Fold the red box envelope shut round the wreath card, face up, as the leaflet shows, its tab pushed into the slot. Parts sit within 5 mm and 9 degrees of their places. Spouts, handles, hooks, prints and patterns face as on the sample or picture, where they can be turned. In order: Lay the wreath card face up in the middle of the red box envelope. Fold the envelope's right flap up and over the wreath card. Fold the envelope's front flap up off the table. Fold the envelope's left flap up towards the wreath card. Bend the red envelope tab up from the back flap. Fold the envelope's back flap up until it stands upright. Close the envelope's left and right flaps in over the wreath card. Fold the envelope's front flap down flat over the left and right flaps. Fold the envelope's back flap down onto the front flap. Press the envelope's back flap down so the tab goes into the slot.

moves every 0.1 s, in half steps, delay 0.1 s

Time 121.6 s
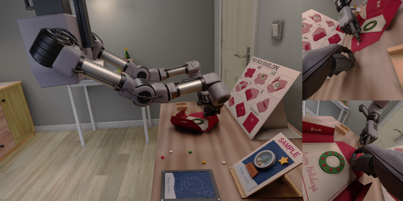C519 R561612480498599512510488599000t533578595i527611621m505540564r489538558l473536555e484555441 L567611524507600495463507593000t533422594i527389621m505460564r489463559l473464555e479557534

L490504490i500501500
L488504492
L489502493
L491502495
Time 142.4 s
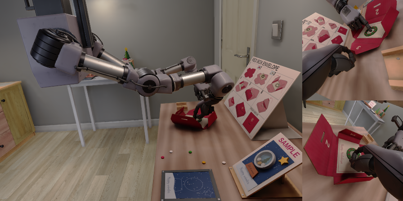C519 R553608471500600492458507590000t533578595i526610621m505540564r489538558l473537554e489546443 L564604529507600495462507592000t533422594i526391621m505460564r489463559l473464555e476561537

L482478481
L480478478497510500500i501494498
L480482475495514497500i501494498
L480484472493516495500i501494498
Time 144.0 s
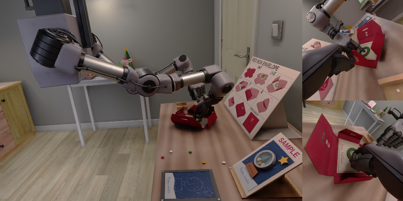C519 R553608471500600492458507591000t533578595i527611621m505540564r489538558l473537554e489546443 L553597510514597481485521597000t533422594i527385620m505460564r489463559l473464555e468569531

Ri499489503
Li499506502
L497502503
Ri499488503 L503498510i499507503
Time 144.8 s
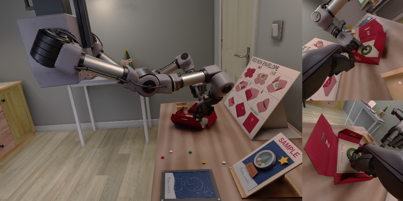C519 R553608471500600492458507591000t533578595i527611621m505540564r489538558l473537554e489546443 L556595515514597480485521597000t533422594i526389621m505460564r489463559l473464555e471567534

Ri499486504 L524510539
L520512538
Ri499486505 L518514532
Ri499486505 L513518523i500501500
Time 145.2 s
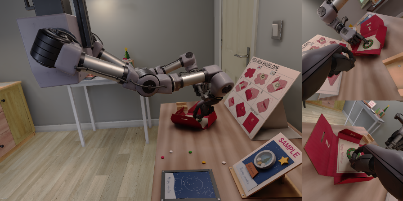C519 R553608471500600492458507590000t533578595i526610621m505540564r489538558l473537554e489546443 L562597523513597481485521597000t533422594i526394623m505460564r489463559l473464555e476560539

L507520512i500497499
L497526497i500496498
L486532486
L477538475i500498499
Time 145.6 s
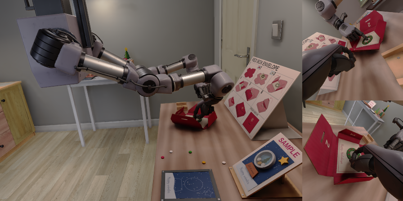C519 R553608471500600492458507590000t533578595i526610622m505540564r489538558l473537554e489546443 L563602523514597481485521597000t533422594i526391622m505460564r489463559l473464555e478558539

L474538472
L474540472
L477538478
L483532485
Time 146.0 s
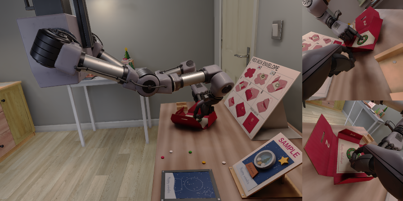C519 R553608471500600492458507591000t533578595i526610622m505540564r489538558l473537554e489546443 L559610518514597481485521597000t533422594i526390621m505460564r489463559l473464555e473564536

Ri499487503 L487526493
L489516493
L488508492
L489504493
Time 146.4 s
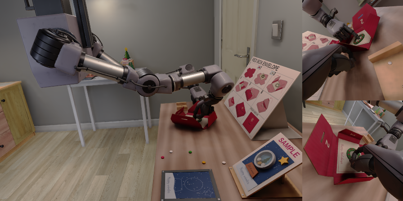C519 R553608471500600492458507590000t533578595i526610621m505540564r489538558l473537554e489546443 L557613516514597481485521597000t533422594i526390621m505460564r489463559l473464555e472565535

L489504493
Ri499487504 L489500493
L489496493
L491494495i500497499
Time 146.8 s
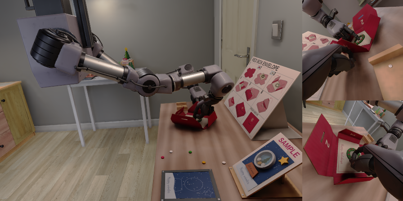C519 R553608471500600492458507590000t533578595i526610621m505540564r489538558l473537554e489546443 L557612515514597481485521597000t533422594i526393622m505460564r489463559l473464555e471567534

L491492495i501495499
L489490493i501494498
L487490490
L486492489i501495498
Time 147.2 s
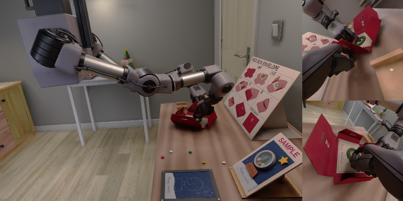C519 R553608471500600492458507590000t533578595i526610621m505540564r489538558l473537554e489546443 L556610515514597482484520597000t533422594i526394623m505460564r489463559l473464555e470567534

L486494489i501493497
L484496487
L484498487i501492497
Ri499487504 L483502485i501490496
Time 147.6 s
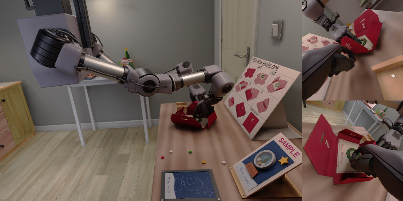C519 R553608471500600492458507590000t533578595i526610621m505540564r489538558l473537554e489546443 L555608513514597481484521597000t533422594i526393622m505460564r489463559l473464555e469568533

L484502487
Li501493497
hold
Rr500500501
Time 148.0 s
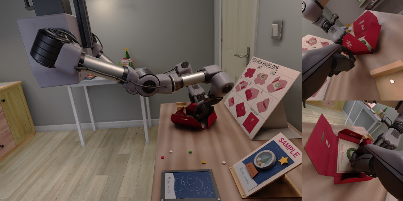C519 R553608471500600492458507590000t533578595i526610621m505540564r489538558l473537554e489546443 L554607512514597481485521597000t533422594i527389621m505460564r489463559l473464555e467570531

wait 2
Ri499486505 L498500501
L502498506i501495498
L507498512
Ri499488504 L509500514i500498499
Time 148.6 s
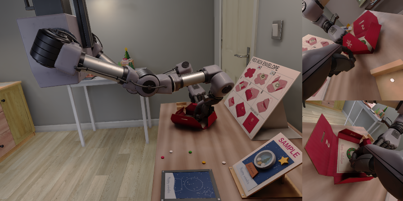C519 R553608471500600492458507591000t533578595i526610622m505540564r489538559l473537554e489546443 L554607512514597481485521597000t533422594i527387620m505460564r489463559l473464555e468569532

R490524500 L508504516
R490520503 L508504519i500501500
R491516508 L508500522i500502501
R492512509i499488503 L505496525500498503500i500504502
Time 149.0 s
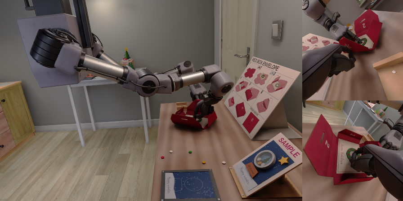C519 R553608472500600491458508591000t533578595i526608623m505540564r489538559l473537554e488547444 L557607516514597481485521597000t533422594i527386619m505460564r489463559l473464555e472566535

R493508511i499489503 L486492530499494506500
R494504512i499490502 L459492541499490508500i500503501
R495494509 L435492547496486511500
R497484505i500495500 L424492552496484514500
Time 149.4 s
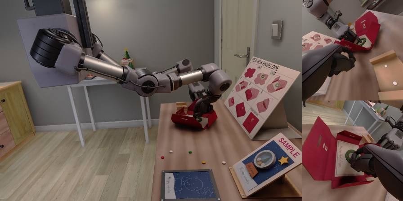C519 R552607474500599490458510590000t533578595i525601625m505540564r489538559l473537554e488547446 L554606522511598481481521596000t533422594i527389621m505460564r489463559l473464555e469568539

R502480493502504499500i500502499 L418492548495484517500
R505478483510506502500i501509498 L422494537494484515500
R501470476515512506500i501512497 L429498508496488511500
R500460477518518506500i501510497 L438500478498494507500
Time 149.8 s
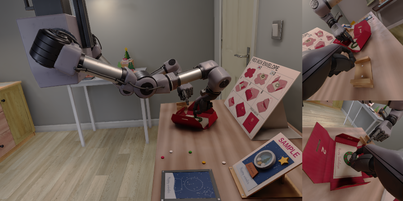C519 R552603473500600492461508592000t533578595i525599624m505540564r489538559l473537554e487549445 L537604532504598479467521592000t533422594i526390621m505460564r489463559l473464555e453576550

R506464469519524505500i501506498 L445502452
R519474456520526499500 L449504441
R531488444519528495500 L452506438
R541500433518532490500 L455504441
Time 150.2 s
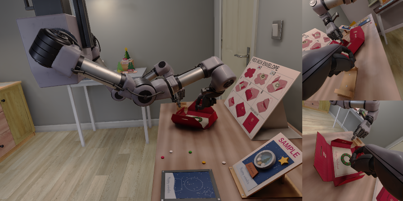C519 R554595467498600506476494597000t533578595i526610622m505540564r489538559l473537554e485555437 L525604524502598478464521591000t533422594i526390621m505460564r489463559l473464555e441583546

R544508431517532489500 L468502457
R545512432517530489500 L477502472
R538522448511520491500 L490502488
R529534466506512495500
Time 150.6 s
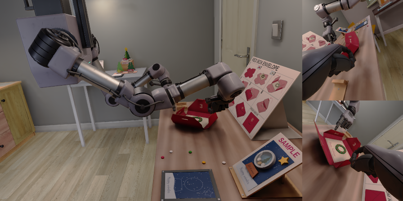C519 R563596453507598518497482598000t533578595i526610622m505540564r489538559l473537554e485559423 L517604514502598478464521591000t533422594i526390621m505460564r489463559l473464555e435587536

R519538482503506497500
R511532491
R505518496
hold
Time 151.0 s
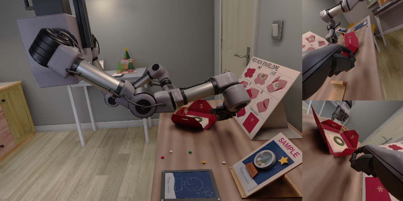C519 R568604448510597520502479598000t533578595i526610622m505540564r489538559l473537554e487557419 L517604514501598478464521591000t533422594i526390621m505460564r489463559l473464555e435587536

R500502500
hold
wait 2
L502500499
L503500497
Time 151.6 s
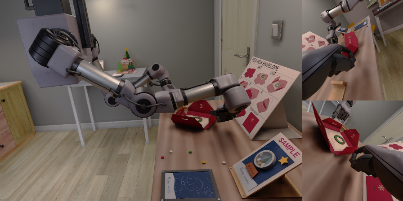C519 R568604448510597520502479598000t533578595i526610622m505540564r489538559l473537554e486557419 L517604514501598478464521591000t533422594i526390621m505460564r489463559l473464555e435587536

L503500497
hold
hold
R493504508 L515498490
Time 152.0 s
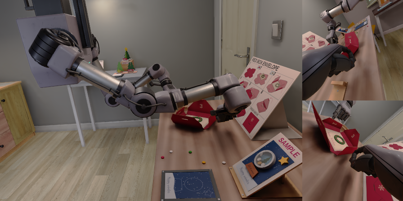C519 R568604448510597520502479598000t533578595i526610622m505540564r489538559l473537554e486557419 L517604513501598478464521591000t533422594i526390621m505460564r489463559l473464555e435587535

R486506514 L528496480
R481504518 L532498476
R477500519 L528502480
R475500520 L525504483
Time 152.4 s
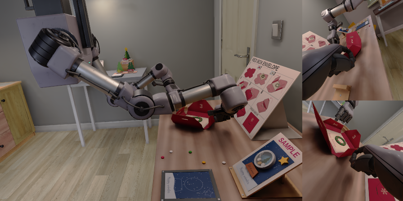C519 R566605450510597520502480598000t533578595i526610622m505540564r489538559l473537554e484561420 L522604510501598478464521591000t533422594i526390621m505460564r489463559l473464555e440585531

R475502517 L520506484
R477506516 L519508485
R479510515 L519510485
R481514515 L517514489
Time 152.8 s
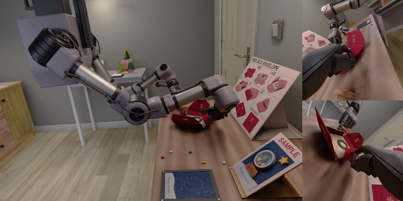C519 R561605454511597520502480598000t533578595i526610622m505540564r489538559l473537554e479566423 L527605507501598478464521591000t533422594i526390621m505460564r489463559l473464555e444584527

R484514513 L514514491
R492508506
R502500499i500500499 L498498501
R508492494 L495492504
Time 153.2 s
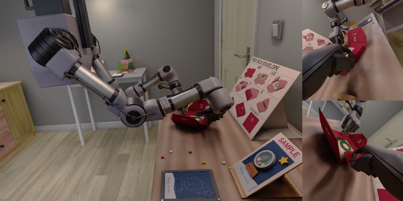C519 R558607457510597520502479598000t533578595i526610622m505540564r489538559l473537554e476568424 L529608505501598478464521591000t533422594i526390621m505460564r489463559l473464555e446583525

R509490492 L492492506
R511490491 L491492508
R511492491i500500501 L489492509
R511494491 L489492509
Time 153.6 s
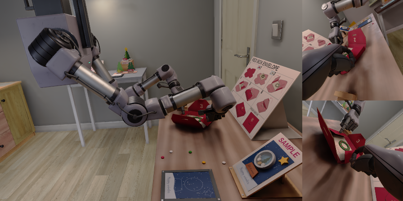C519 R559606455510597520502479598000t533578595i526610621m505540564r489538559l473537554e477567424 L528606506501598478464521591000t533422594i526390621m505460564r489463559l473464555e445584526

R511494491 L488494507
R514496491 L488496507
R514498491 L486496509
R514498489 L483496514
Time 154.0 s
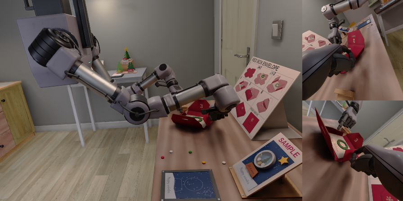C519 R562604453510597520502479598000t533578595i526610622m505540564r489538559l473537554e480564422 L525605508501598478464521591000t533422594i526390621m505460564r489463559l473464555e443584528

R516496487 L480498516
R511498491 L486500511
hold
hold
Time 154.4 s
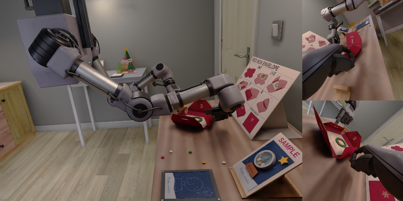C519 R565604451510597520502479598000t533578595i526610622m505540564r489538559l473537554e483562421 L522604510501598478464521591000t533422594i526390621m505460564r489463559l473464555e440586531

hold
hold
R508510494 L492510506
R514520489 L487520513
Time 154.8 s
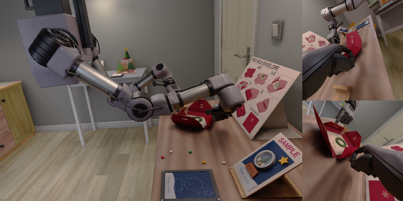C519 R565605451510597520502479598000t533578595i526610622m505540564r489538559l473537554e483561421 L521605511501598478464521591000t533422594i526390621m505460564r489463559l473464555e439586532

R510526490 L489528512
R505526496 L494528505
R497518503 L503518497
R491506508 L509508492
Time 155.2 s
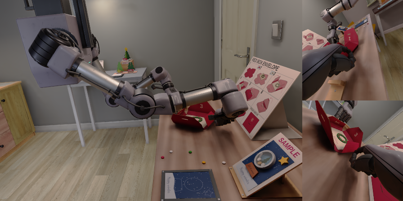C519 R567609450510597520502479598000t533578595i526610622m505540564r489538559l473537554e485559420 L520610512501598478464521591000t533422594i526390621m505460564r489463559l473464555e436586533

R489500509 L512500490
R488498510 L512498490
R488498510 L512498490
R488500510 L511498491
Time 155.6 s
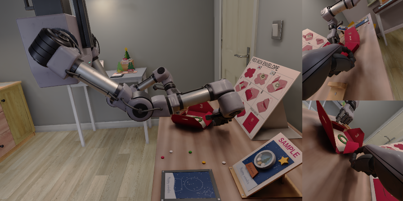C519 R564609452510597520502479598000t533578595i526610622m505540564r489538559l473537554e482562421 L523610510501598478464521591000t533422594i526390621m505460564r489463559l473464555e439586531

R489500509i500501499 L511498491i500499500
R489502506 L511500494
R492502506 L511502494
R491502508 L509502492i500498499
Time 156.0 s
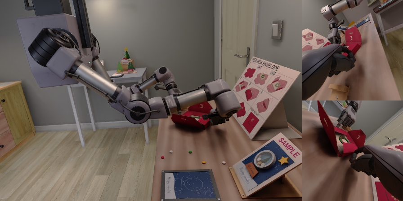C519 R562609453510597520503479598000t533578595i526610621m505540564r489538559l473537554e480564422 L524610509501598478464521591000t533422594i526391622m505460564r489463559l473464555e441585529

R491502508 L508502494
R491504505500500500500 L506502495i500497499
R494504505 L505502496
L503502497
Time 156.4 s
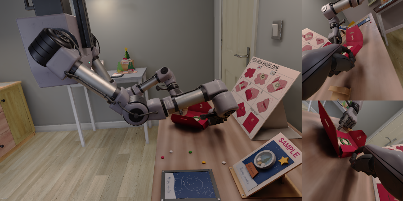C519 R561610454511597520503479598000t533578595i526609621m505540564r489538559l473537554e479566423 L526610508501598478464521591000t533422594i526390621m505460564r489463559l473464555e442585528

L502502499
hold
Ri500501500
hold
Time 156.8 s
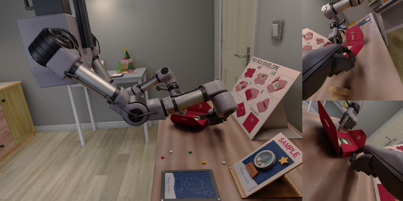C519 R560610454511597520503479598000t533578595i526610621m505540564r489538559l473537554e478566423 L526610507501598478464521591000t533422594i527389621m505460564r489463559l473464555e443585528

hold
R500498500 L495500504i500500499
R503498497 L489500506i500501500
R506498498 L485502510
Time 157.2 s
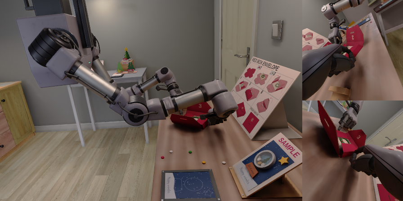C519 R561610454511597520503479598000t533578595i526610621m505540564r489538559l473537554e478566423 L526610508501598478464521591000t533422594i527389621m505460564r489463559l473464555e442585528

R505496496 L485506510
L488508510
R500498500i500499500 L491510508
R498500501 L494508505i500503501
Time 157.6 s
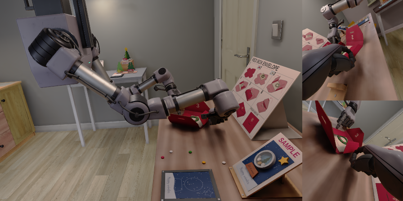C519 R561609454511597520503479598000t533578595i527611621m505540564r489538559l473537554e479565422 L523611510502597478464521591000t533422594i527387620m505460564r489463559l473464555e439586530

R497500503 L497506503i500504502
R494500505
R491500508 Li500504502
R491502508 Li500504502
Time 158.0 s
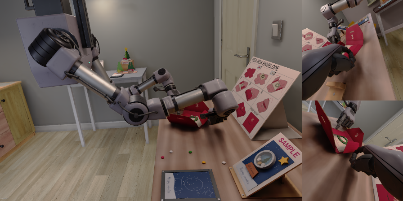C519 R560609455511597520503479598000t533578595i526610621m505540564r489538559l473537554e478566423 L523612510502597478464521591000t533422594i527388621m505460564r489463559l473464555e439586531

R491504505
R493504503
R493504503 Li500503501
R495502504
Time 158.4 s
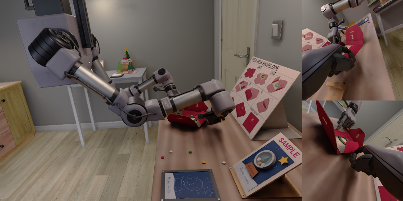C519 R559610456511597520503479598000t533578595i526609621m505540564r489538559l473537554e477568424 L523612510502597477464522591000t533422594i527389621m505460564r489463559l473464555e439586531

R497502503
hold
Li500503501
hold
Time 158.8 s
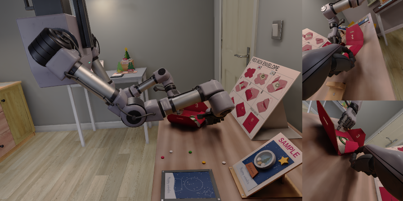C519 R558610456511597520503479598000t533578595i526610621m505540564r489538559l473537554e476568424 L523612510502597477464522591000t533422594i527389621m505460564r489463559l473464555e439586531

Ri500501500
Li500504501
R500498503
R497496505i500501500 Li500505501
R495496507
R492498506
R489500506
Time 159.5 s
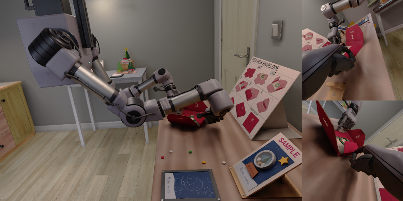C519 R558609457511597520503480598000t533578595i526610622m505540564r489538559l473537554e476568425 L523612510502597477464522591000t533422594i526390621m505460564r489463559l473464555e439586531

R489500506 Li500505501
R491502508
R491502508i500502499
Li500505502
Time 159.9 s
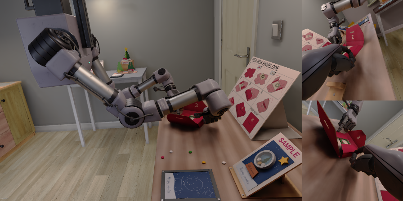C519 R556609458511597520503479598000t533578595i526610622m505540564r489538559l473537554e474570426 L523611510502597477464522591000t533422594i526392621m505460564r489463559l473464555e439586531

R494504502
hold
hold
Li500503502
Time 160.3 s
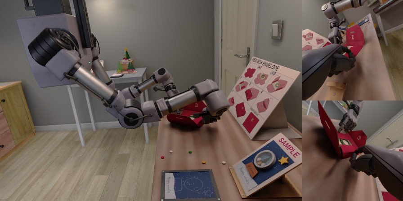C519 R555610459511597520503479598000t533578595i527611621m505540564r489538559l473537554e473570426 L523611510502597477464522591000t533422594i526392622m505460564r489463559l473464555e439586531

hold
Li500502501
Li500501500
Ri500501500 Li501500500
